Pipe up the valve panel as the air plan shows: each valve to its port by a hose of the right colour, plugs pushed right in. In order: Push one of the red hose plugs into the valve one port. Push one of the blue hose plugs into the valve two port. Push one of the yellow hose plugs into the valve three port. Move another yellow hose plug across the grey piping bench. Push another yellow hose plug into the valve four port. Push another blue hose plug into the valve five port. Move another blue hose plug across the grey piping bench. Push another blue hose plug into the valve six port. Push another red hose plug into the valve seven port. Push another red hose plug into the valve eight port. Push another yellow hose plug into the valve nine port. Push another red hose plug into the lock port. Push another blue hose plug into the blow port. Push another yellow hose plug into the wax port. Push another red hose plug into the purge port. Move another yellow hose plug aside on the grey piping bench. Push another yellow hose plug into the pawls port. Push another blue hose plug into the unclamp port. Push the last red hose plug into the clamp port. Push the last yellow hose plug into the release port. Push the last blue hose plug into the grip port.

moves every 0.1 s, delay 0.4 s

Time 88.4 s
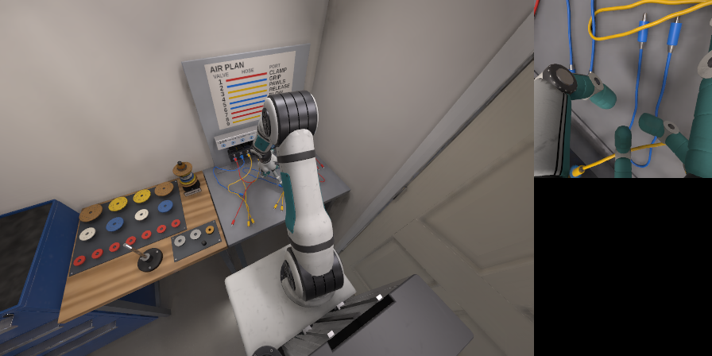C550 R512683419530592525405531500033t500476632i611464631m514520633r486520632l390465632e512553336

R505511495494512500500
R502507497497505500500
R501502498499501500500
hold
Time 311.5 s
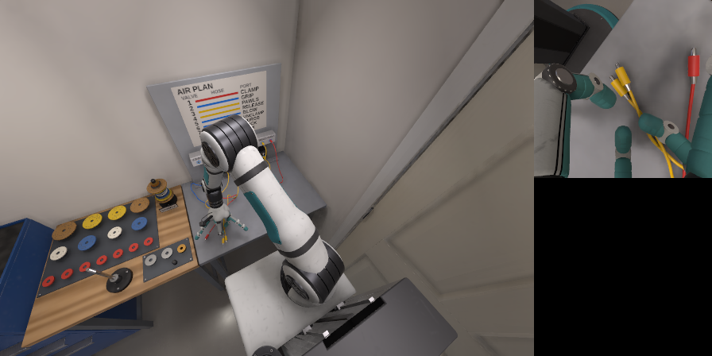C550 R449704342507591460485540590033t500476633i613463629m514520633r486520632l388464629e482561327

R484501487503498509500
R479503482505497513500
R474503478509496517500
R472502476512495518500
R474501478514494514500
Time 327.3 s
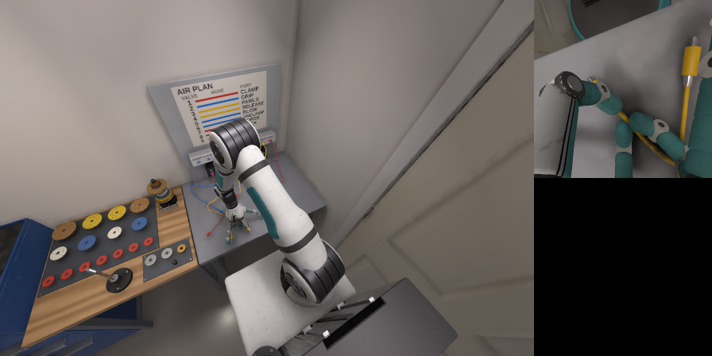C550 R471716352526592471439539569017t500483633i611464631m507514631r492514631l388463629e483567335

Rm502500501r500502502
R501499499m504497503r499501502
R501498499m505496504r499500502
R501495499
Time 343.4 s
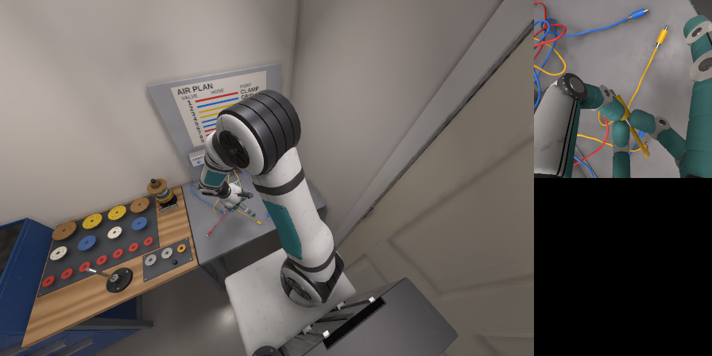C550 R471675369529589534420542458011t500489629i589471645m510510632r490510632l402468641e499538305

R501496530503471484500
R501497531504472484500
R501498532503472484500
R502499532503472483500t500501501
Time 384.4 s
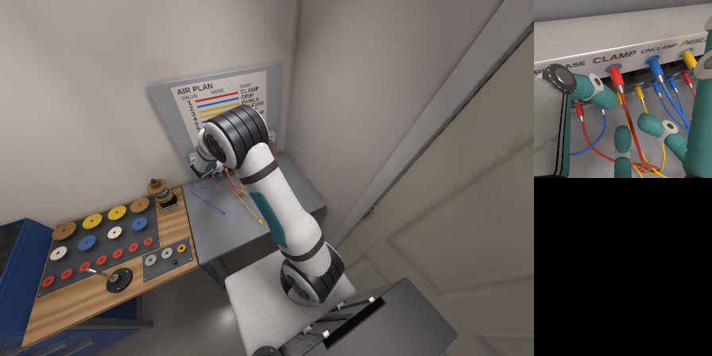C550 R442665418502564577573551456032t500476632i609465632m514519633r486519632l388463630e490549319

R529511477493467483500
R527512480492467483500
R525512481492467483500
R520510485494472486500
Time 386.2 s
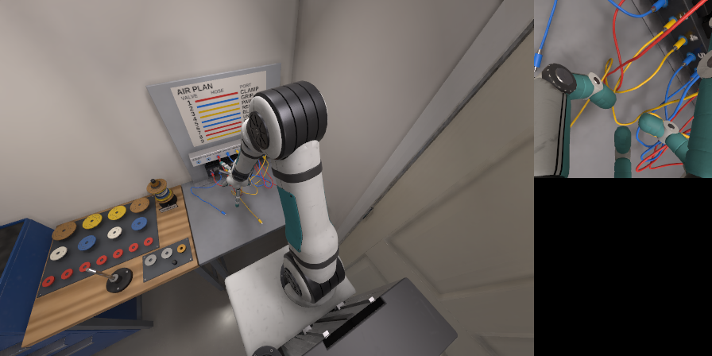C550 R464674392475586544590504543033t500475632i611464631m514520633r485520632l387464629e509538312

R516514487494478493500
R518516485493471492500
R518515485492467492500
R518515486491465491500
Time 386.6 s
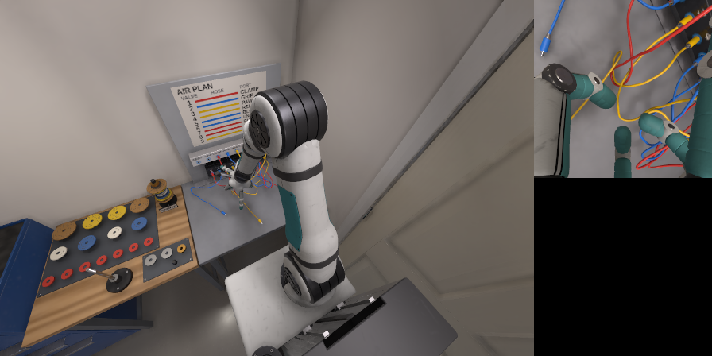C550 R467677389476589539586501551033t500475632i611464631m514520633r485520632l387464629e510538313

R517515486491463490500
R515514486491463490500
R515513487490463490500
R515513487490463489500
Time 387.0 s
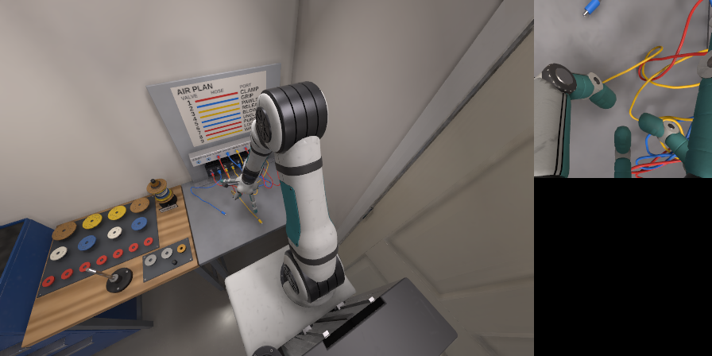C550 R474685381475596515551500586033t500475632i611464630m514520633r485520632l387464629e512541320

R515514486489464489500
R514515485488465488500
R514518485488469488500
R514519485489474490500
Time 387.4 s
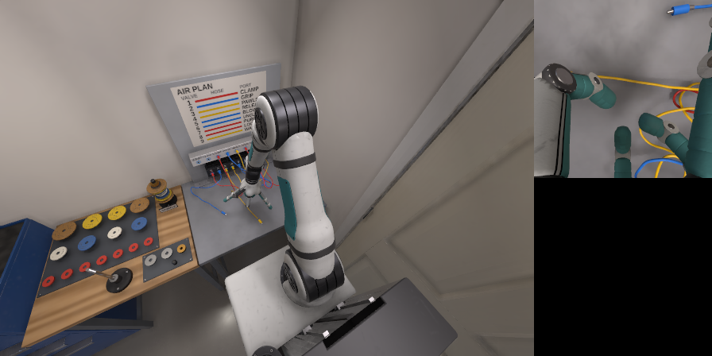C550 R481691375486599492503509600033t500475632i611464630m514520633r485520632l387464629e510545326

R510517490492483493500
R505513495496492496500
R502507498498497498500
R501502499
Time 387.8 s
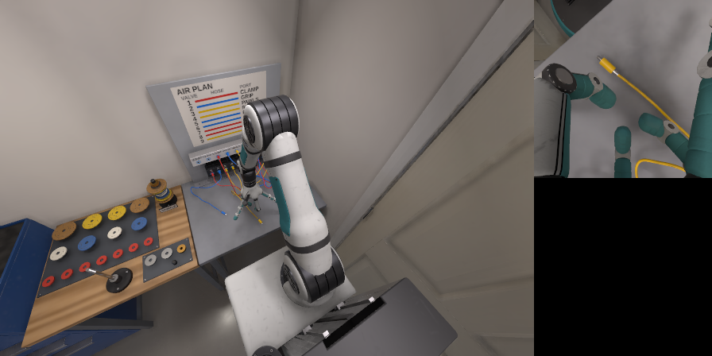C550 R488699367516595471452533582033t500475632i611464630m514520633r485520632l387464629e501556335

hold
hold
R503504496
R505509492
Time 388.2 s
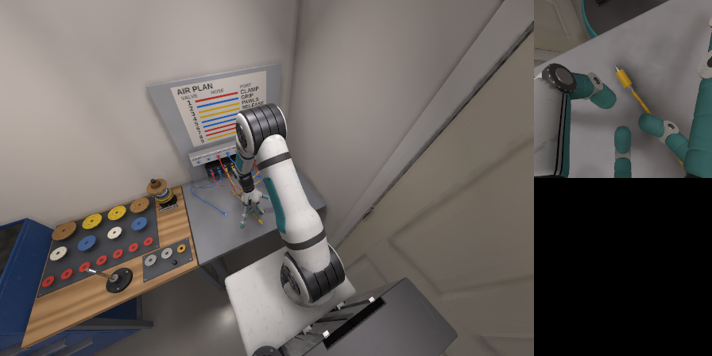C550 R491704365525591468445541573033t500475632i611464630m514520633r485520632l387464629e499560338

R506513488
R507515485501500501500
R507514487
R506512491
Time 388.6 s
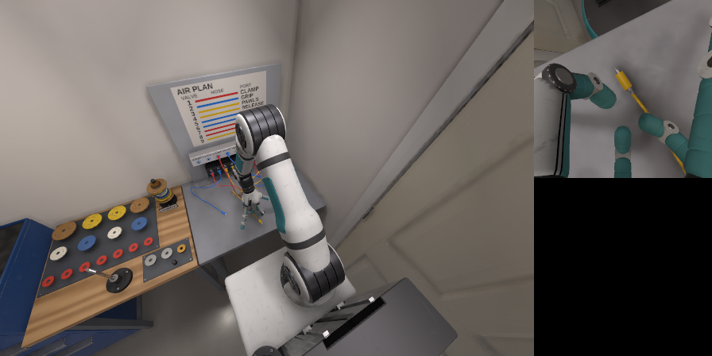C550 R491706364525591468445540573033t500475632i611464630m514520633r485520632l387464629e499560338

R503511495
R502510498
R501506500
R501503500
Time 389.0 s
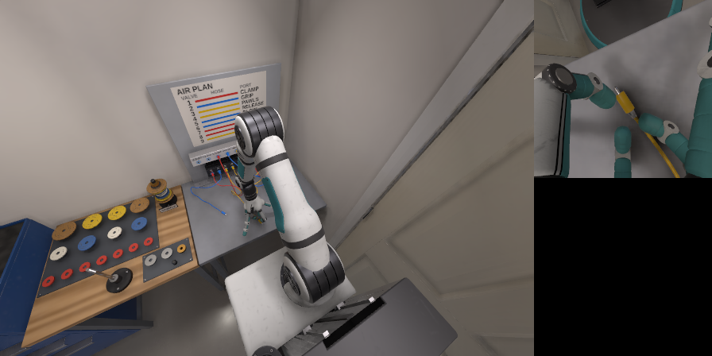C550 R493713358524592469444540573033t500475632i611464630m514520633r485520632l387464629e497563340

hold
Rr500501501
hold
hold
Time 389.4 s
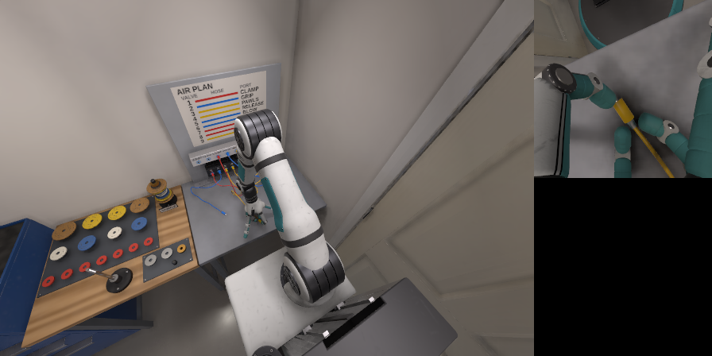C550 R493716358524592469444539573032t500475632i611464630m514519632r485519632l387464629e497565342

Rt500503500i501500499m498498500r502498500
Rt500507500m496495500r504496500
Rt500510500m494493500r506493500
Rt500510500m494492500r507492500
Rt500501499m499499499r501499499l501500501
Rt500500498i499500501m498500498r501500498l506502505
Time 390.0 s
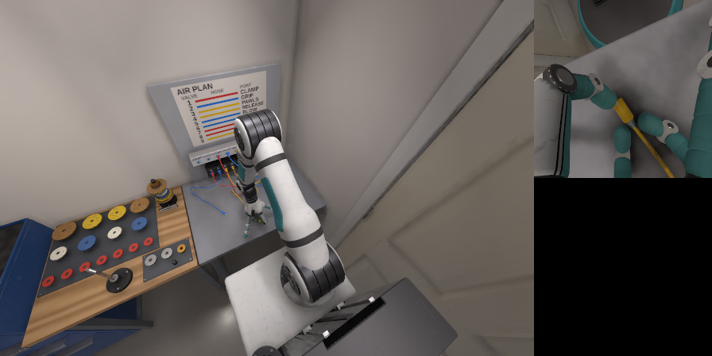C550 R493716358524592469444539573027t500479632i611464631m513517632r487517632l387464629e497565342

Ri496501503
Rt500503499i495502504m497497499r503497499l506502505
Ri495502504m497497499l506502505
Ri494502505l506502505
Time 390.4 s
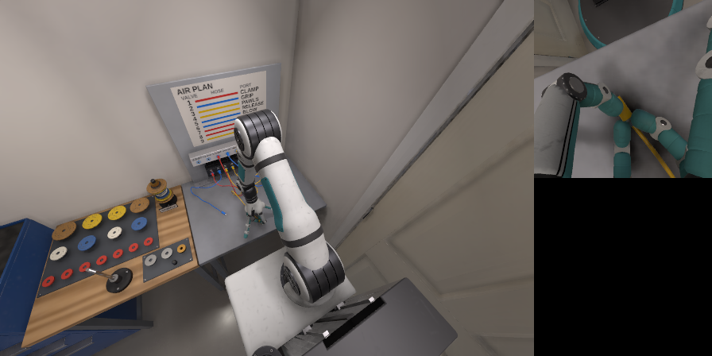C550 R494716358524592469444539573016t500485632i610464632m511512633r490513632l388464630e497565342

R501500499i494502504l506502504
Ri496501503l506502504
R501500500l505502503
Ri498501501l505502503
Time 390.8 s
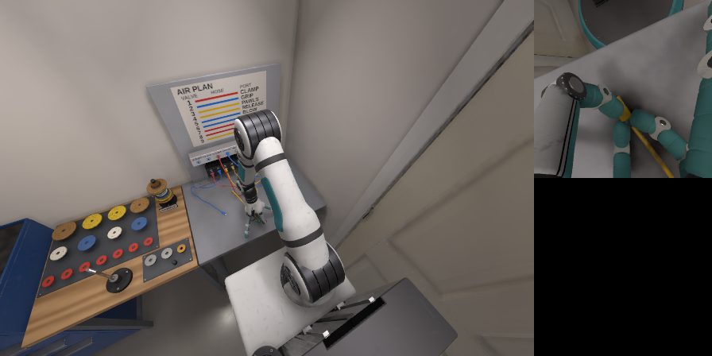C550 R494716358524592469444539573012t500488630i604466637m510511632r490511632l396466637e497565342

R501498500i499500500l505501502
R501495499l504501502
R501492499i498501501
R501490499i496501502
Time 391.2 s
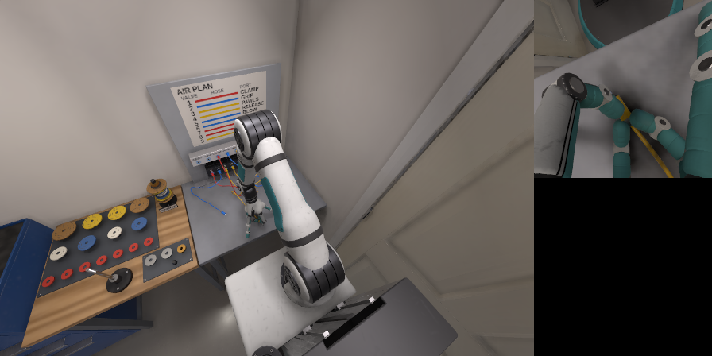C550 R494717358524592469444539573012t500488630i599468640m510510632r490511632l403469641e497565342

R502487499
R502483499i496501502
R501481500
R501481500
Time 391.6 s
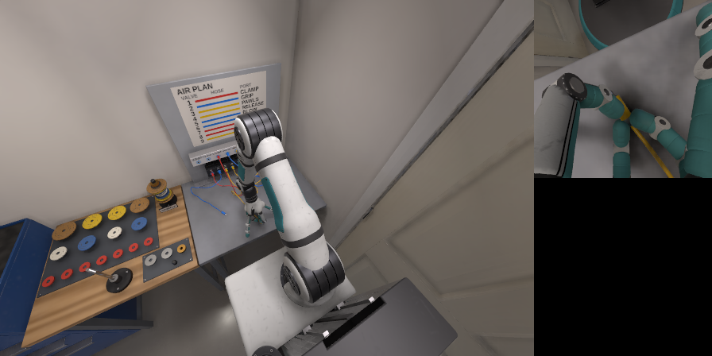C550 R493714358524592469444539573012t500488630i597468641m510510632r490511632l407470643e497563340

R501486500
hold
R501498499
hold
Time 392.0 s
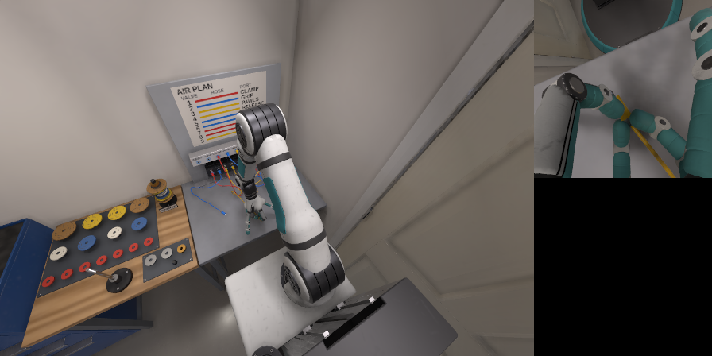C550 R494706358524592469444539573012t500488630i593469643m510510632r490511632l407470643e499557336

hold
R499494501501496501500t500501499m496498497r504498497l501500501
R496488502502492502500t500502499i498501501l502501501
R492480504504486502500t500503499i497501502m495497497r504497497l503501501
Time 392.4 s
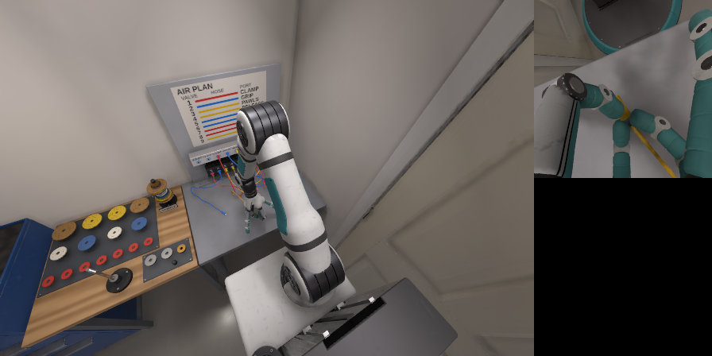C550 R494705358524592469444539573012t500488630i593469643m510510632r490511632l407470643e500556335

R489474506505480502500i497501502l503501501
R487472508505475502500t500501500
R485473509505471501500i498501501
R484475510504468500500
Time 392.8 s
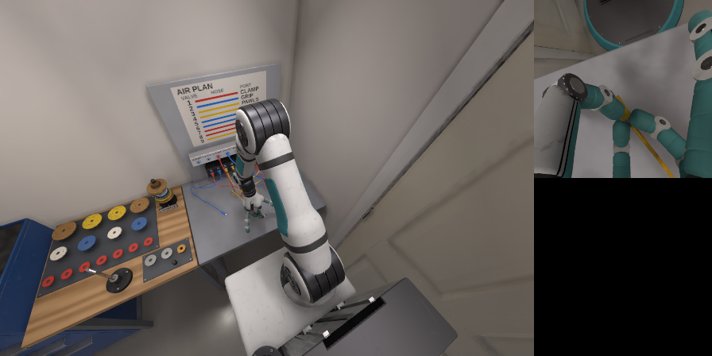C550 R491700359526593475435536567010t500489629i592470644m510510632r490511632l409470644e500552331

R484477510504467499500
R485479511504467498500
R484481512503467496500
R483483513503466495500
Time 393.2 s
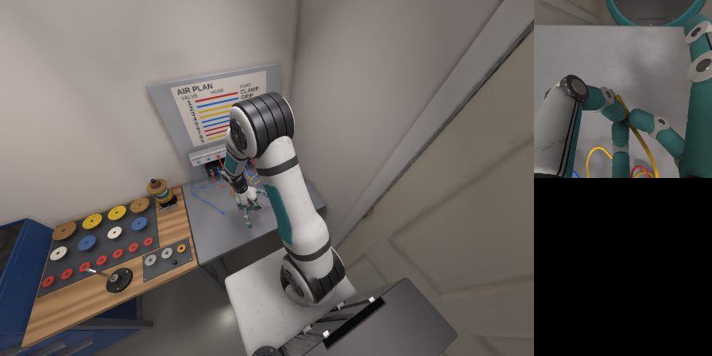C550 R486689364530595492414531540009t500490629i590471645m510509632r489510632l410471644e499546322

R483486513503466494500l501500501
R484487513502467493500
R483488514502468492500
R482490514502468490500
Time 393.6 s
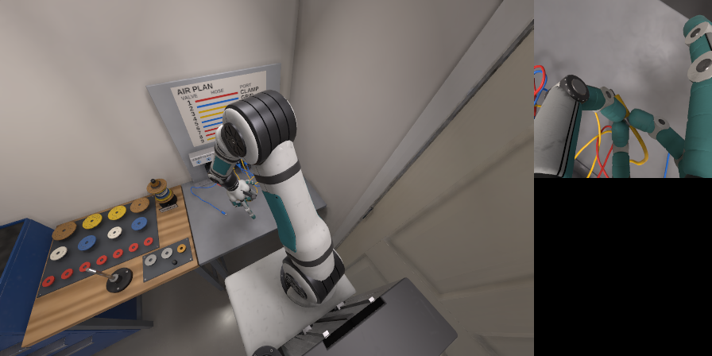C550 R478680370533593513406534494009t500490629i589471645m510509632r489510632l410471644e499542314

R482492515502468489500
R482493516502468489500
R482494516502469488500
R481496516503469487500
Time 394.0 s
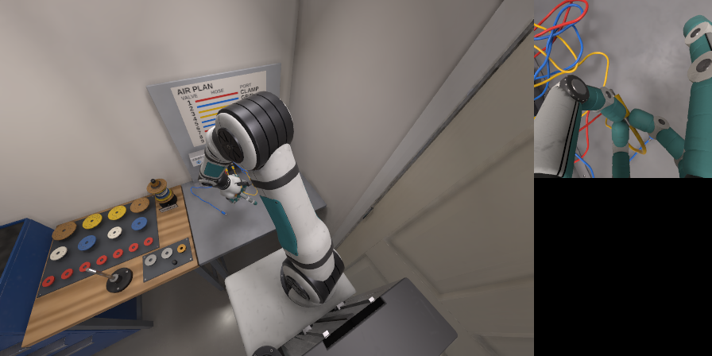C550 R469675378532588535430547446009t500490629i589471645m510509632r489510632l411471645e496541310

R481497517503470486500
R480496518503471485500
R480496518503471485500
R479497519503472485500
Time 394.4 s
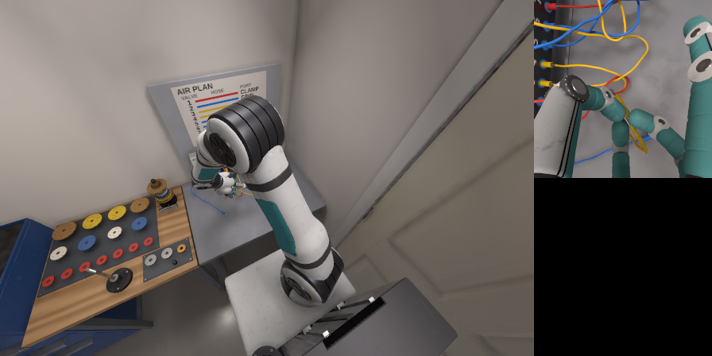C550 R460672386527581552474558423009t500490629i589471645m510509632r489510632l411471645e492543310

R478497520504473484500t500501500r505497497
R476496522505474484500
R475496523505476486500
R475496523505480488500m495497497
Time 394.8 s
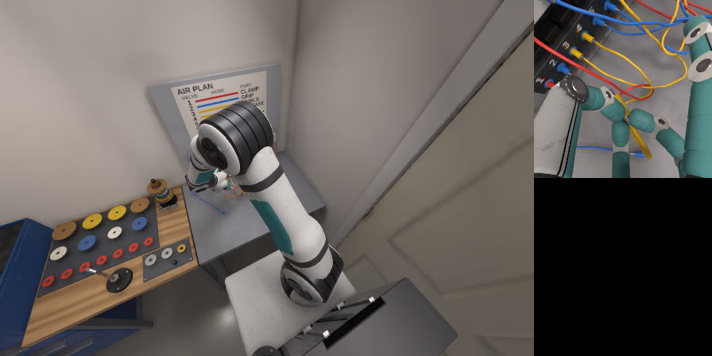C550 R452671394521574564518561423009t500490629i589471645m510509632r489510632l411471645e489545312

R478496523505484490500
R483497522505489494500t500501500
R488498519504494497500
R493498514502497499500
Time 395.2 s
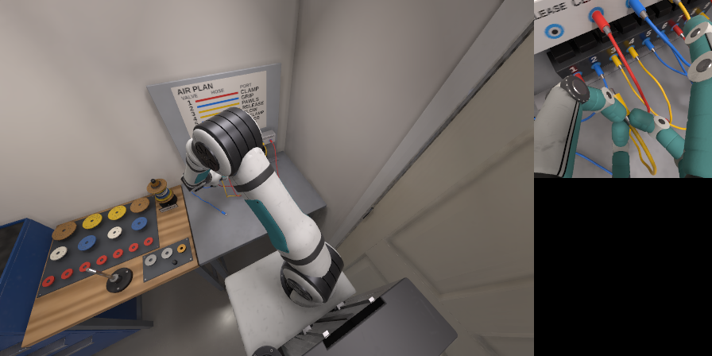C550 R439669406511565575562555444008t500491629i589471645m510509632r490510632l411471645e483551316

R496499509r505497497
hold
R501499500
hold
